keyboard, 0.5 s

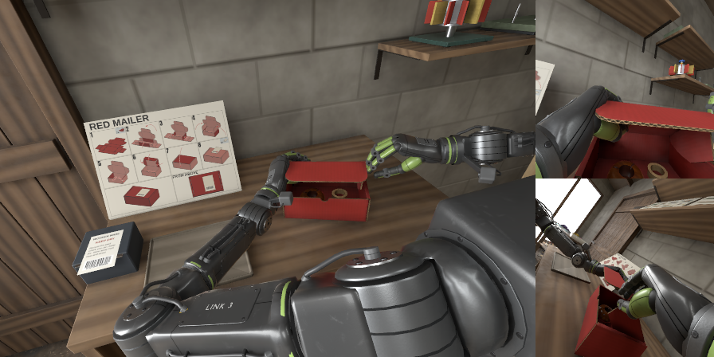R 233 372 530, -68 72 16, -70 -70 16, 8, tips 14 38 124, 20 61 127, 4 60 128, -13 60 123, -28 57 109. L 77 400 617, 79 29 54, 22 69 -69, 5, tips 9 -41 121, 21 -58 125, 4 -63 127, -12 -69 121, -28 -55 109. Base. Camera 1379, -4 57 82, 100 8 0

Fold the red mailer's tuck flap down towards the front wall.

R> d35 f24 s15 q10 j2 x8 thumb 2 2 1 index 1 -6 -1 middle 0 -7 -1 ring 0 -5 -2 L> d1 x5 thumb -2 -2 -1 middle 0 -1 1 ring 0 -1 1
